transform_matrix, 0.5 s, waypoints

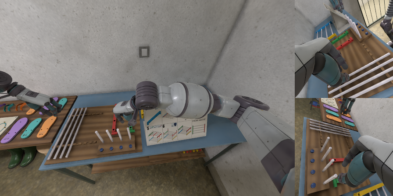R 490 68 222, 0 0 -100, 56 83 0, 11, tips 21 36 153, 23 80 155, 8 54 93. L 618 510 204, -1 0 -100, 0 100 0, 12, tips 21 -42 153, 29 -74 155, 6 -74 154. Base. Head -7 43. Camera 174 -10 689, 72 -9 -69, -12 -99 0
right matrix: -0.828 0.561 0.005 0.490 0.561 0.828 0.000 0.068 -0.004 0.003 -1.000 0.222; gripper: 0.011; thumb: 0.021 0.036 0.153; index: 0.023 0.080 0.155; middle: 0.008 0.054 0.093
left matrix: -1.000 -0.004 -0.006 0.618 -0.004 1.000 -0.004 0.510 0.006 -0.004 -1.000 0.204; gripper: 0.012; thumb: 0.021 -0.042 0.153; index: 0.029 -0.074 0.155; middle: 0.006 -0.074 0.154
base: 0.000 0.000 0.000
head: -0.121 0.759

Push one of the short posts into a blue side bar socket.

right matrix: -0.828 0.561 0.005 0.489 0.561 0.828 0.000 0.066 -0.004 0.003 -1.000 0.213; gripper: 0.008; thumb: 0.021 0.037 0.153; index: 0.023 0.079 0.155; middle: 0.008 0.054 0.092
left matrix: -1.000 -0.005 -0.006 0.618 -0.005 1.000 -0.004 0.510 0.006 -0.004 -1.000 0.203; thumb: 0.022 -0.043 0.153
